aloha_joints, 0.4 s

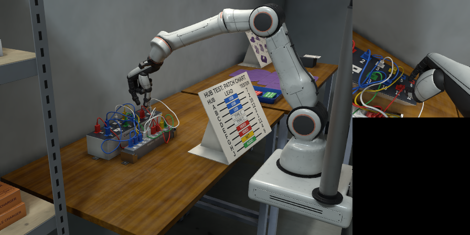R joints -3 21 90 -29 40 11, 750 5 1031, -3 -9 -100, 99 -15 -2, 9, tips 21 44 176, 23 88 178, 7 62 106, -14 57 94, -30 56 85. Torso joints 506. Base. Camera -199 1270 1560, 49 -80 -36, -85 -52 1
[-0.044, 0.375, 1.577, -0.507, 0.701, 0.195, 0.07, 0.021, 0.044, 0.176, 0.023, 0.088, 0.178, 0.007, 0.062, 0.106, -0.014, 0.057, 0.094, -0.030, 0.056, 0.085, 0.506, 0.000, 0.000, 0.000]

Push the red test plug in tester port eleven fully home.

[-0.051, 0.396, 1.617, -0.527, 0.635, 0.260, 0.07, 0.021, 0.045, 0.176, 0.024, 0.088, 0.178, 0.006, 0.062, 0.106, -0.014, 0.057, 0.093, -0.030, 0.055, 0.085, 0.506, 0.000, 0.000, 0.000]
